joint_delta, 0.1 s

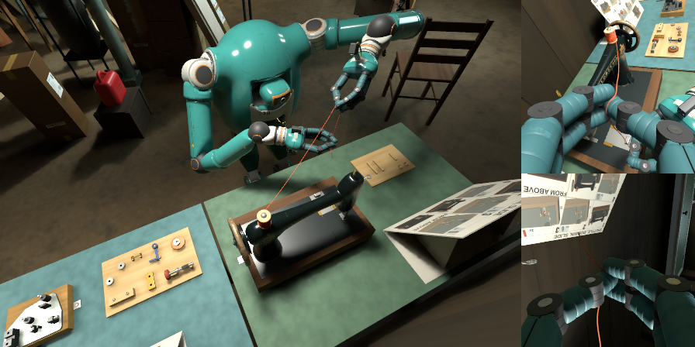R joints 38 26 -24 128 37 -47 -84, 473 38 238, 59 80 -8, -81 59 -2, 0, tips 0 0 143, 12 3 145, -12 4 145. L joints 95 74 -50 118 99 -45 84, 477 34 399, 44 -77 -46, -89 -33 -31, 0, tips 0 4 144, 12 -3 146, -12 -4 146. Torso joints 469. Base. Camera 908 -378 867, -56 21 -80, 43 90 -6

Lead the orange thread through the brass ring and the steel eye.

Rt500504498i500496498m500496498 L516474486473518450466525t500520501i500482500m500483500 B500500500
